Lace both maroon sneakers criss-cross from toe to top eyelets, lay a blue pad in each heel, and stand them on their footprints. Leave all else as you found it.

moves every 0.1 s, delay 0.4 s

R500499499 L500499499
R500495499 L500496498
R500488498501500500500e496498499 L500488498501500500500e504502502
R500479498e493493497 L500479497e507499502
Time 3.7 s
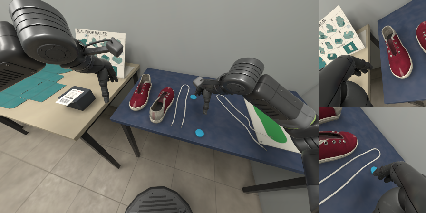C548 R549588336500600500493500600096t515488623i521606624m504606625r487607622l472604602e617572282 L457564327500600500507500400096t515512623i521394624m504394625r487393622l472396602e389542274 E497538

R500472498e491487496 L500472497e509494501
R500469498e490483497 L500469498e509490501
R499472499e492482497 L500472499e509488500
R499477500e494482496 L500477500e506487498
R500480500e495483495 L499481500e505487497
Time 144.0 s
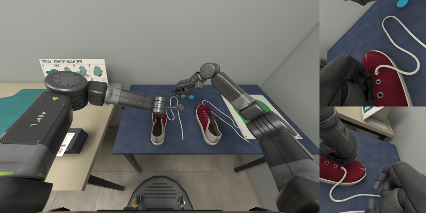C549 R530614364496600493411500545006t517532606i518562608m506543574r490540566l479539559e597585297 L501636347493600494502494400000t517461607i519449609m507456569r490460561l479461555e432556310 E500546

L481488506502492514500
L478491506502491517500
L479491506502491517500
L483492505502493513500
L487494503502495509500
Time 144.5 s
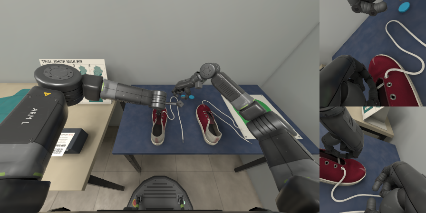C549 R530614364496600493411500545006t517532606i518562608m506543574r490540566l479539559e598584297 L498630349488599495499495400000t517461607i519449609m507456568r490459561l479460555e432550310 E500546

L493496501
L497498500500499502500
hold
L499499499
hold
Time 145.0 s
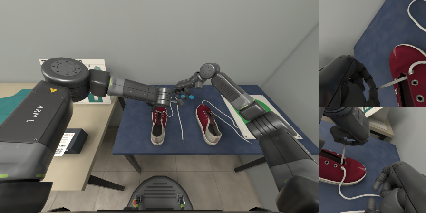C549 R530614364496600493411500545006t517532606i518562608m506543574r490540566l479539559e597585297 L488626352465594495513499401000t517461607i519449609m507456568r490459561l479460555e438546310 E500546

L494496498
L485490497501499500500i501505497m500500499r500499499l500500499
L473482496e475485495
L463475494500498500500e468480492
L457472492500497500500e462477488
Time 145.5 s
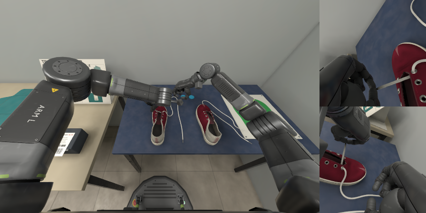C549 R530614364496600493411500545006t517532606i518562608m506543574r490540566l479539559e597585297 L487626352464593494514499401000t517461607i519449609m507456568r490459561l479460555e439546311 E500546

L454470492500497500500t501495497m500499499
L455470492500497500500r500500499
L455470492l500499499
L455470492500498500500e460484476
L455470492500497500500m500500499e461483473
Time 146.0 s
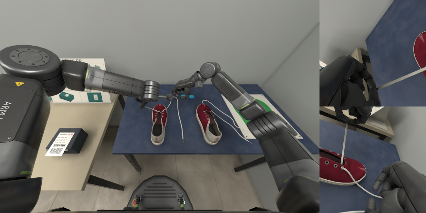C549 R530614364496600493411500545006t517532606i518562608m506543574r490540566l479539559e598584297 L472615349464593494517501401000t517461607i519449609m507456567r490458560l479460554e426538307 E500546

L454470492500497500500
L455470492499497501500r500500499
L458472493
R500499499 L465476494500498500500t501494497
L474482495m500500499
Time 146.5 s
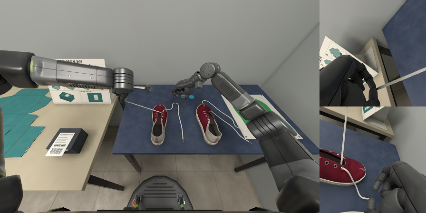C549 R531614364496600493411500545006t517532606i518562608m506543574r490540566l479539559e598584297 L449600346465593493521501402000t517461607i519449609m507455566r490458559l478459553e405530295 E500546

L484488496i501506496l500500499e490496487
L490492498r499499499
L493494499
L493494498
L493494498
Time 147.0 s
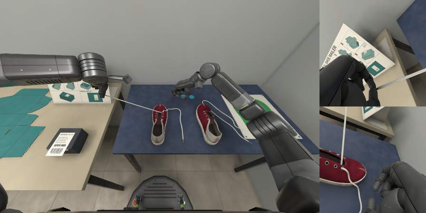C549 R531614364496600493411500545006t517532606i518562608m506543574r490540566l479539559e598584297 L432589343465593492524500403000t517461607i519449609m507455565r490458558l478459553e390527281 E500546

L494495498
hold
hold
hold
hold
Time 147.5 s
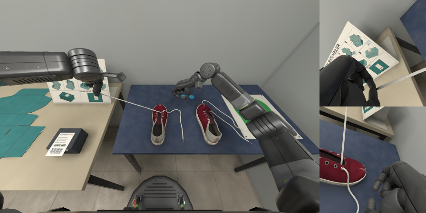C549 R531614364496600493411500545006t517532606i518562608m506543574r490540566l479539559e598584297 L428587342465593491524500403000t517461607i519449609m507456565r490457557l478459552e387526277 E500546

hold
hold
L501499498
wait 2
L501498499
hold
L502500500
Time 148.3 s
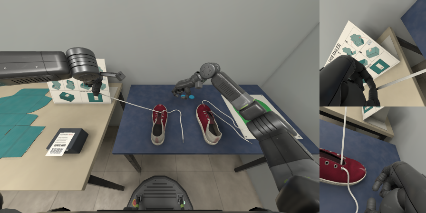C549 R531614364496600493411500545006t517532606i518562608m506543574r490540566l479539559e598584297 L428586342465593491524500403000t517461607i519449609m507456565r490457557l478459552e387526277 E500546

L510510501500500498500
L521520502501500496500
L530530503501500495500
L536536505502501493500e519513525
L534541508502503493500e519515524
L527541511502506493500
L511537516501512495500
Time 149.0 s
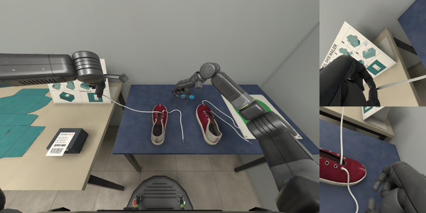C549 R531614364496600493411500545006t517532606i518562608m506543574r490540566l479539559e598584297 L432590343467594492525500403000t517461607i519449609m507456565r490457557l478459552e389527280 E500546

L496532520500515498500
L485529514
L483528504501500499500
L487521493501490499500e499510501
L493514486501484500500
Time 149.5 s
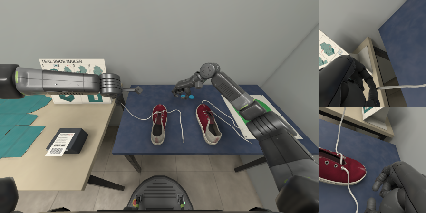C549 R530614364496600493411500545006t517532606i518562608m506543574r490540566l479539559e598584297 L446610348476597496516500401000t517461607i519449609m507456565r490457557l478459552e395536289 E500546

L498508482501481501500
L499509480500480500500
L498508480500479500500
L498508481500480500500
L499508480500480500500e511506509
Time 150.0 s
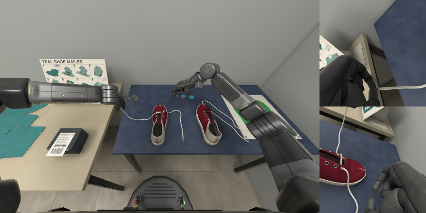C549 R531614364496600493411500545006t517532606i518562608m506543574r490540566l479539559e598585297 L440623350477597496520500402000t517461607i519449609m507456565r490457557l478459552e394543290 E500546

L501509480500480500500
L504510479500480500500
L507511479500480500500
L511513477500480499500
L516514476501480499500
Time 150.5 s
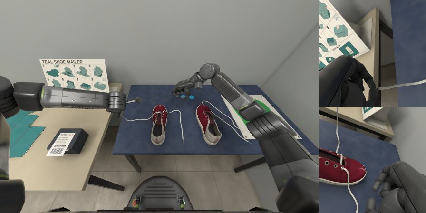C549 R531615364496600493411500545006t517532606i518562608m506543574r490540566l479539559e598585297 L439628340480597489552500414000t517461607i519449609m507456565r490457557l478459552e397547293 E500546

L519516475501481499500e519517512
L519517476503482498500e518517510
L514521477507486495500
L509524480512491492500
L503525484516496491500
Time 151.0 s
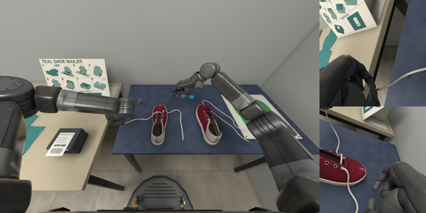C549 R531614364496600493411500545006t517532606i518562608m506543574r490540566l479539559e598584297 L444634329486598483578500437000t517461607i519449609m507456565r490457557l478459552e403553298 E500546

L500522488517499491500
L499517491516500491500
L499513492515500492500
L500509489510500494500e488520488
L499506486505500497500i501505496e489522487
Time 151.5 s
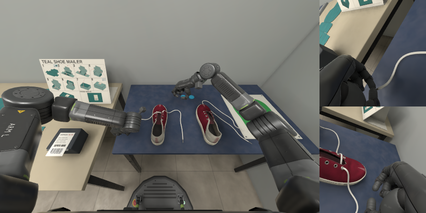C549 R531614364496600493411500545006t517532606i518562608m506543574r490540566l479539559e598585297 L451645320498600497589500455000t517461607i519449609m507456565r490457557l478459552e405563299 E500546

L499503489502500499500t501497498i501502498m500500502r500500502l501500502e493515491
Lt500503499i499495499m500501505r500500504l501502503
Lt500506500i499490500m500503506r500501504l500501504
Lt500507500i498490500m499501507r500501503l500501503
Li499494500r500500502
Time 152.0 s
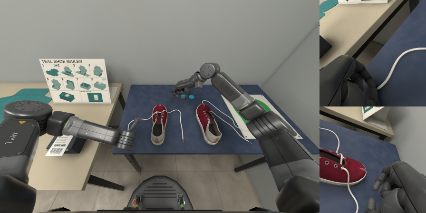C549 R531614364496600492411500545006t517532606i518562608m506543574r490540566l479539559e598584297 L451651315509598517589500455000t517461607i519449609m507456565r490457557l478459552e400572293 E500546

Lm500499503r500500502l501500502
Lr500500502
Lr500500502l501500502
hold
Lr500501501l500500501
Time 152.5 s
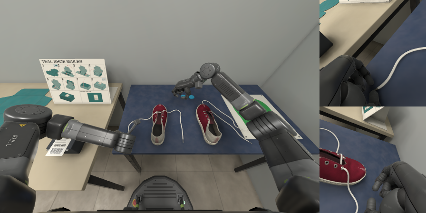C549 R531614364496600493411500545006t517532606i518562608m506543574r490540566l479539559e598584297 L451652314509598518589500455004t517467607i518439608m506457573r490458562l478461556e399574293 E500546

Ll500500501
Lr500501501
hold
L500492499500502500500
L499481499500504500500
L498474499500509500500
L499475499500514500500
L500478500500518500500e484478492
L501481501500520500500e483481489
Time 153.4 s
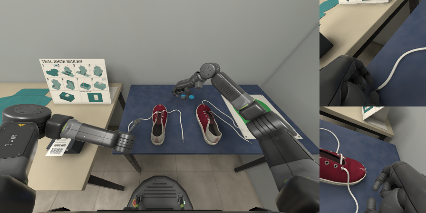C549 R531614364496600493411500545006t517532606i518562608m506543574r490540566l479539559e598585297 L451650314509598517588500453005t517468607i518438608m507457574r490459566l478461560e399573292 E500546

L501483504500520500500e481487484
L502485507500520501500e482492483
L503488511501520501500e486490486
L505491513501520501500
L506491516501520501500
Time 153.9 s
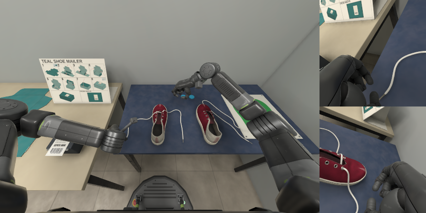C549 R531614364496600492411500545006t517532606i518562608m506543574r490540566l479539559e598584297 L451639314514598514573500431005t517468607i518438608m507457574r490459566l478461560e392564289 E500546

L507491516500520501500
L506492516500519501500
L506492516500519501500e494487494
L506492516501520501500e496487495
L506492516501520501500e497487496
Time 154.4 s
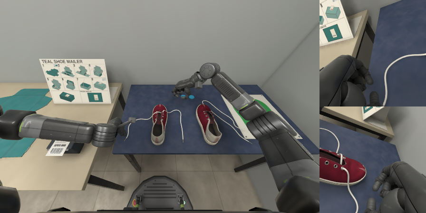C549 R531614364496600493411500545006t517532606i518562608m506543574r490540566l479539559e598585297 L453634321516598510545502411005t517468607i518438608m507457574r490459566l478461560e385559282 E500546

L506492516500520501500
L507492515500519501500
L507492516501519502500
L507492516501520502500e500495500
L506492516500520501500e500494500
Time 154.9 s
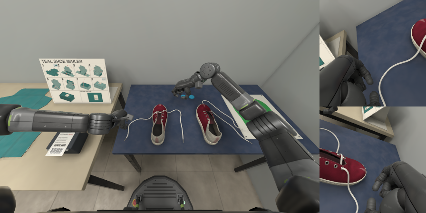C549 R531614364496600493411500545006t517532606i518562608m506543574r490540566l479539559e598584297 L456631329516599504512502401005t517468607i518438608m507457574r490459566l478461560e383552279 E500546

L506492516500520501500e503493503
L507491516501520501500e506491506
L507492515501520501500e507493507
L506492515500519501500e508492508
L506492516500520502500e511495511
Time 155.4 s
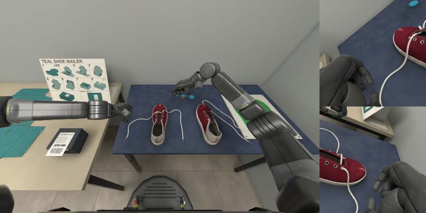C549 R531614364496600493411500545006t517532606i518562608m506543574r490540566l479539559e598584297 L459627337514599499478502402005t517468607i518438608m507457574r490459566l478461560e383548279 E500546

L507492516501520502500e509498510
L507492516501520501500e510502511
L507493515501520501500e510506511
L507490516501520501500e510510511
L507492514500520502500
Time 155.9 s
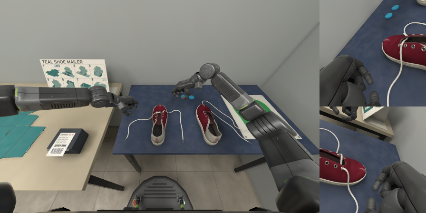C549 R531615364496600493411500545006t517532606i518562608m506543574r490540566l479539559e598585297 L462625346510599495446501416005t517468607i518438608m507457574r490459566l478461560e386545283 E500546

L507493513500519502500
L506493511501515501500
L504495507501510500500
L502497504500506500500
L501497503500505500500
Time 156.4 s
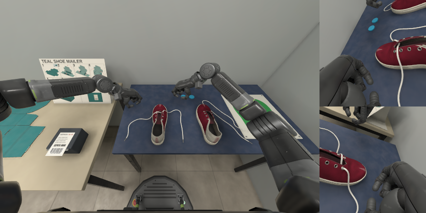C549 R531614364496600492411500545006t517532606i518562608m506543574r490540566l479539559e598584297 L465620354506600493421500438005t517468607i518438608m507457574r490459566l478461560e391547289 E500546

L501498502500504500500
hold
hold
hold
Rt500499501i500501502
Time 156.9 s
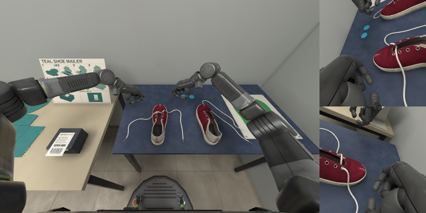C549 R531614364496600493411500545006t517532606i518562608m506543574r490540566l479539559e598584297 L466619357505600492413500451005t517468607i518438608m507457574r490459566l478461560e395551292 E500546

Rt501493509i498510511m499501511r500499505l500499501
Rt501480517i498525517m498510532r499501525l501497513
Rt501465516i501536513m497538547r496526550l499509538
Rt499467509i503529506m498559538r497558549l493541547
Rt498476500i505516500m499552518r498559529l491562530
Rt497488498i503506499m501529503r500543506l494552507
Ri502504499m501510499r501516498
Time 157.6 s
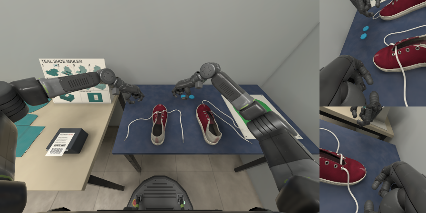C549 R531614364496600493411500545019t518525615i516574620m506544588r490538574l479538563e598584297 L466619358505600492412500452005t517468607i518438608m507457574r490459566l478461560e396552292 E500546

Rr500508499l501511494
hold
R508498496500501501500l500505497 L508499495499502500500
R518496492499502501500 L520500489497505500500
R533494487499504501500 L534502482494509499500e518502513
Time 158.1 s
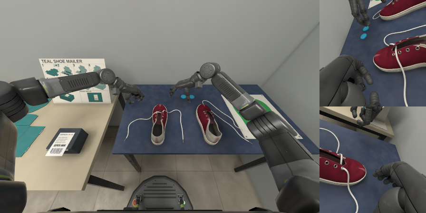C549 R531614364496600493411500545096t516488623i521604624m504605625r487603622l472598606e598584297 L466619358505600492412500452005t517468607i518438608m507457574r490459566l478461560e396552292 E500546

R544492483499505501500 L544503478493511499500e525503517
R551491481499505501500 L550503475492513498500e530506519
R552492480498505501500 L551502474491513498500e533509519
R552491480498506501500 L550503474491513498500e535511518
R552490480498506501500 L549503475491513498500e538512517
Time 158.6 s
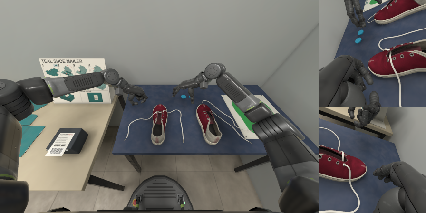C549 R537613361495600492412500548096t515488623i521606624m504606625r487607622l473602604e603585294 L473619354505599488410499457005t517468607i518438608m507457574r490459566l478461560e399552295 E500546

R552490479498506501500 L549503475491513498500e541513516
R552490479498505501500 L551503474491514498500e545514514
R552491479498506501500 L551505474492513498500e547515512
R552490479499506501500 L549507474492512498500e548517508
R552491479498506501500 L544517476493510498500e546521504
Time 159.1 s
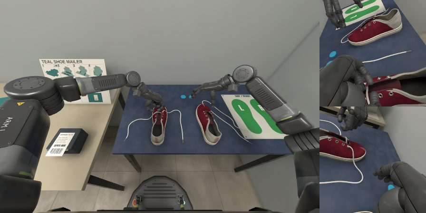C549 R563609353492599490417499556096t515488623i521606624m504606625r487607622l473602604e620582279 L498622342503596472402497479005t517468607i518438608m507457574r490459566l478461560e415557305 E500546

R551490479498505500500 L538528479495507498500e541525500
R546492481498505500500 L531540483498504499500e536529497
R539492484499504500500 L525545486e531530494
R528494488499503501500 L518541489e525526493
R519495492 L513532492e519523493
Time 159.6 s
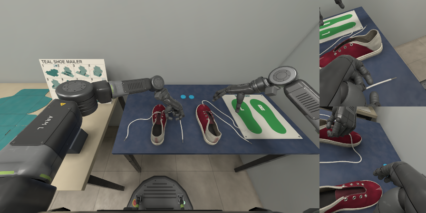C549 R589605343489599489424499564096t515488623i521606624m504606625r487607622l473602604e632574262 L523625330498591458400499501005t517468607i518438608m507457574r490459566l478461560e437565310 E500546

R510497495500501500500 L507519495
hold
hold
hold
hold
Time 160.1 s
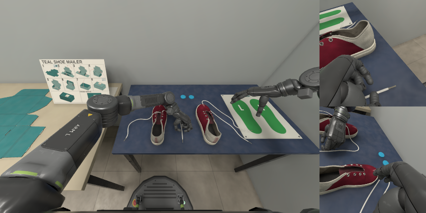C549 R607602336487598487428499569096t515488623i521606624m504606625r487607622l473602604e636568252 L535645324497590456400499505005t517468607i518438608m507457574r490459566l478461560e451578308 E500546

hold
hold
hold
R498498499 L498499500
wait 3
L499507498499500500500
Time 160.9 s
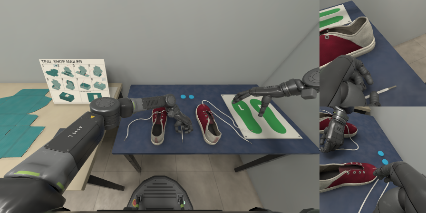C549 R608602336487598488428500569096t515488623i521606624m504606625r487607622l473602604e637567252 L536647323498590457400499505005t517468607i518438608m507457574r490459566l478461560e452579307 E500546

L499515498e507518493
L500516498e507520492
L500511499500500499500e505514494
Le503506497
hold
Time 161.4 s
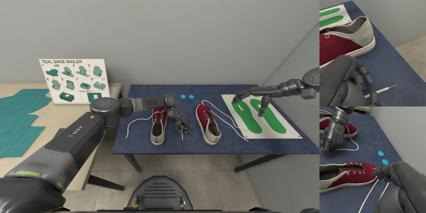C549 R608602336487598488428499569096t515488623i521606624m504606625r487607622l473602604e637567252 L535648323498590456400500505005t517468607i518438608m507457574r490459566l478461560e452580307 E500546

hold
L499500499t500497500i501503500
Lt500495500i501505500
hold
Li500505500
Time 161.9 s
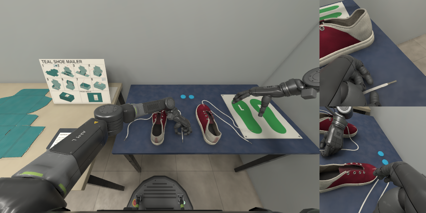C549 R608602336487598488428499569096t515488623i521606624m504606625r487607622l473602604e637567252 L536653323498590456400500505005t518468606i518438608m507457574r490459566l478461560e454586305 E500546

Li500505500
Li500505500
Lt499498500
Li500503500
Lt500496500i501504499
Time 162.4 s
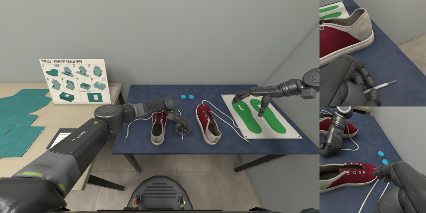C549 R608602336487598488428500569096t515488623i521606624m504606625r487607622l473602604e637567252 L536653323498590456400500505000t518463606i519444608m507457574r490459566l478461560e454586305 E500546

Li501504499
Lt500496500i501504499
Lt499499499i500502499
Lt500496498i501504497m500500498r500500498l501500498
Li501505496m500500497r500500497
Lm500500497l501500497
Li500505497m500500497r500500497
Lm500500497r500500497l500500498
